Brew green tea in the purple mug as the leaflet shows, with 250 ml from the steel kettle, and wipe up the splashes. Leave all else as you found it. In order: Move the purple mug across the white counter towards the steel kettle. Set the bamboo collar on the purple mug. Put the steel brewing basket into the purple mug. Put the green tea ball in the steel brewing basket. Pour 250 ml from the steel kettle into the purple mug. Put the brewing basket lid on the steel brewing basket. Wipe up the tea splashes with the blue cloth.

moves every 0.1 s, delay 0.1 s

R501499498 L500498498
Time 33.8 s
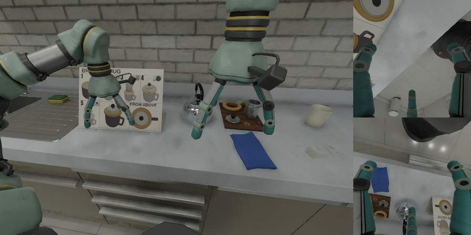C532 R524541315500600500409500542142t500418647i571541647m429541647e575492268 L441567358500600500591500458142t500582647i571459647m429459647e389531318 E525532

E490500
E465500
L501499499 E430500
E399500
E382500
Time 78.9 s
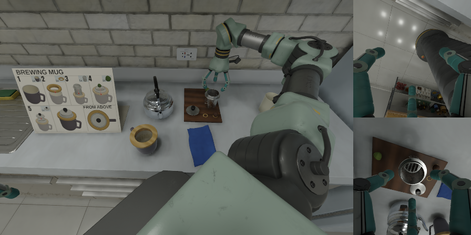C548 R546611401501600500474500403079t500452646i541524646m459524647e589549345 L401581258500600500564500577117t500567647i557467647m443467647e366530197 E456548

R500520498500500501500t500505499i493496499m506496499
Rt500499500i501500500m498501500
Rm498501500
Rt500504501i497498501m503498501
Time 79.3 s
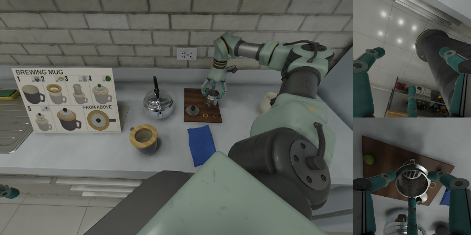C548 R546619401500600500474500403072t500455646i538522646m462522646e589550345 L401581258500600500564500577117t500567647i557467647m443467647e366530197 E456548

Rt500505500m504498500
R500498499t500505500m504498500
Rt500502500i498499500
Rt500506499i492496498m508495498
Rt500511498i485491496m515491496
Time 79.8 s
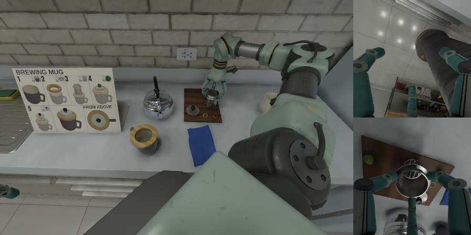C548 R546619401500600500474500403065t500459647i535520647m465520647e589550345 L401581258500600500564500577117t500567647i557467647m443467647e366530197 E456548

Rt500514497i483490495m517490495
hold
Ri484490495
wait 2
R494481492
R486466485
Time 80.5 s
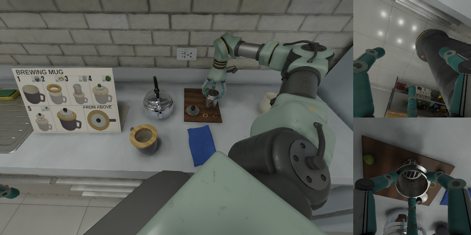C548 R546619401500600500474500403062t500460647i534519646m466519646e589550345 L401581258500600500564500577117t500567647i557467647m443467647e366530197 E456548

R475458474
R466463465500501500500
R459470458500502499500
R455474455
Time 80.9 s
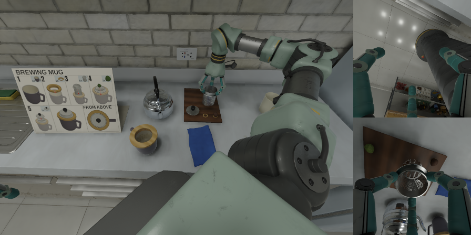C548 R539608394500600500474500403062t500460647i534519646m467519646e590549344 L401581258500600500564500577117t500567647i557467647m443467647e366530197 E456548

R453476453
R452478453499501500500e481483512
R451480452499502501500e476481514
R450481453e470478516
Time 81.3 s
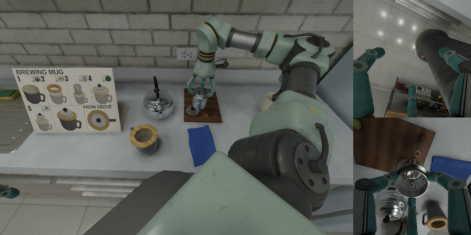C548 R522600378501600500472501404062t500460647i534519646m467519646e584544348 L401581258500600500564500577117t500567647i557467647m443467647e366530197 E456548

R449483453
R448485454500501500500
R447487454500502500500
R446489455
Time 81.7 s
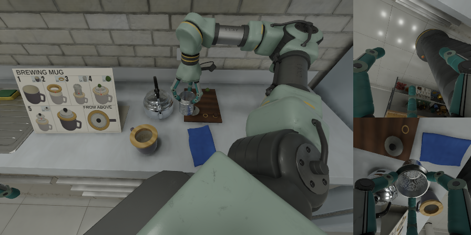C548 R504595363501600501470501404062t500460647i534519646m467519646e572537354 L401581258500600500564500577117t500567647i557467647m443467647e366530198 E456548

R446491455e443482517
R445493456499501501500e439483515
R445494456499502501500e435485512
R444494456
